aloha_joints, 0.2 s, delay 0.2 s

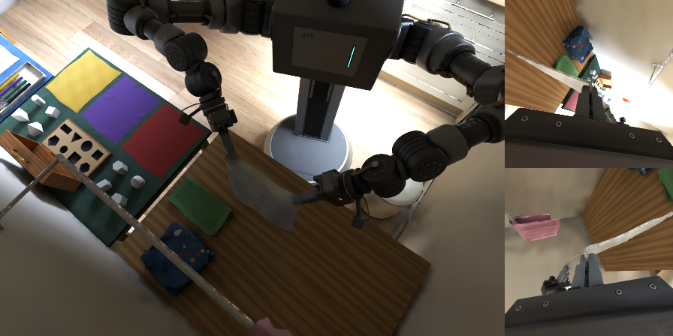R joints 127 52 -107 129 -42 -13 36, 551 -170 1206, 66 52 -53, -36 -40 -84, 3. L joints 121 30 -115 96 -19 18 14, 626 32 1208, 31 -76 -57, 13 -56 82, 3. Torso joints 737. Base. Camera 841 38 1949, -33 -18 -93, -29 95 -8
[2.119, 0.519, -2.012, 1.678, -0.330, 0.314, 0.250, 0.03, 2.213, 0.903, -1.862, 2.254, -0.732, -0.231, 0.636, 0.03, 0.737, 0.000, 0.000, 0.000]

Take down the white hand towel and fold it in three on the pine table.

[2.122, 0.537, -2.012, 1.690, -0.337, 0.309, 0.255, 0.03, 2.204, 0.884, -1.856, 2.242, -0.726, -0.230, 0.635, 0.03, 0.737, 0.000, 0.000, -0.021]
